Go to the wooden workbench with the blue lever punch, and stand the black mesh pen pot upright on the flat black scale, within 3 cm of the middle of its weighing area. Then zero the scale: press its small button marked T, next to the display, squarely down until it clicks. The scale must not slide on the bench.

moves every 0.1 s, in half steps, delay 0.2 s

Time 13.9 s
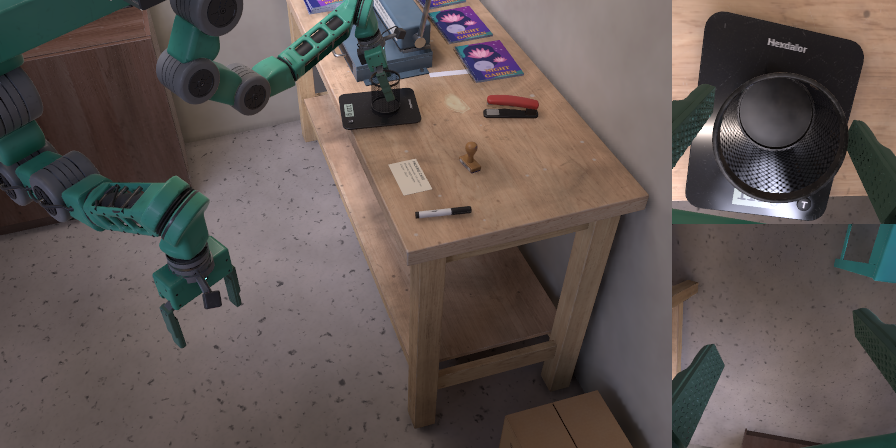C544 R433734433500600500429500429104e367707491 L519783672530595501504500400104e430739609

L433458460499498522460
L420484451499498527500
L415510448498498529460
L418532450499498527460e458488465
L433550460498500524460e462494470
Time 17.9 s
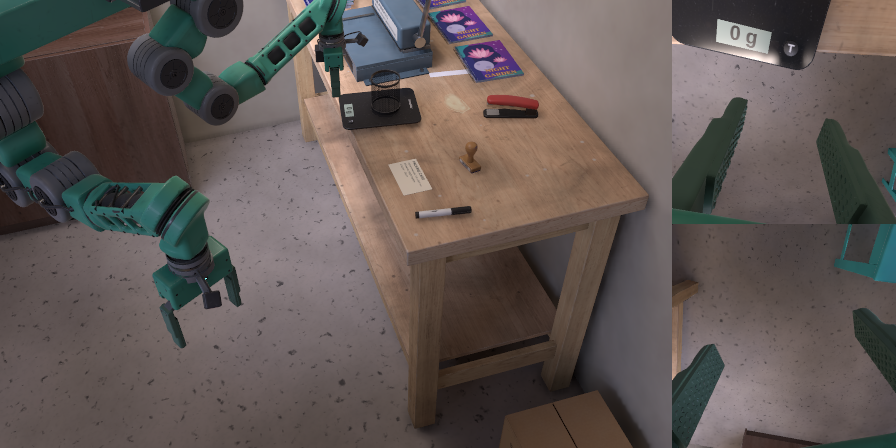C544 R433734433500600500429500429104e367707491 L482775655501600500506500400059e413734594

L500502500
hold
hold
hold
hold
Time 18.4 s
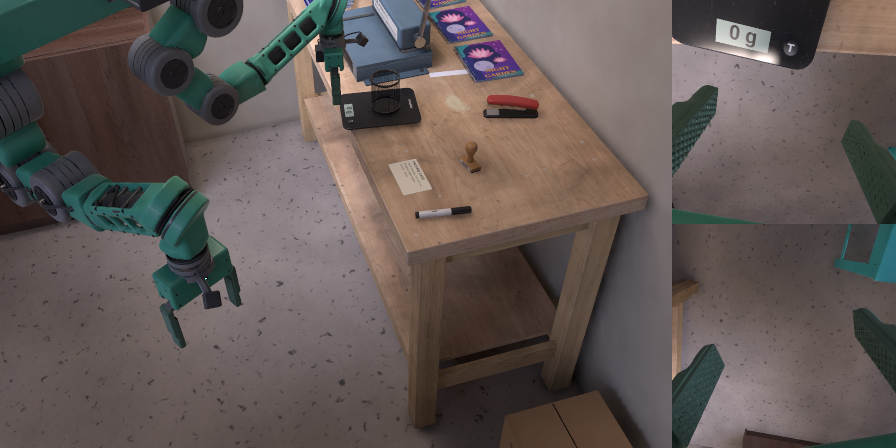C544 R433734433500600500429500429104e367707491 L483775655500600500506500400103e413734595

hold
hold
hold
hold
hold
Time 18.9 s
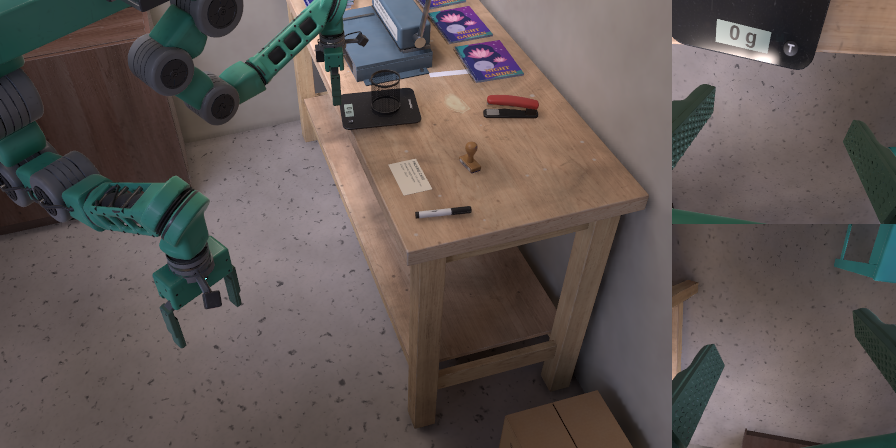C544 R433734433500600500429500429104e367707491 L483775655500600500506500400104e413734595

hold
hold
hold
hold
hold
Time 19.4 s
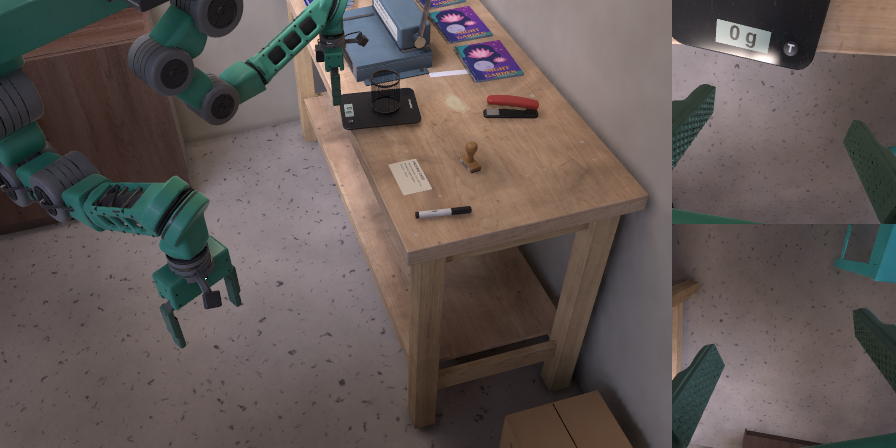C544 R433734433500600500429500429104e367707491 L483775655500600500506500400104e413734595

done
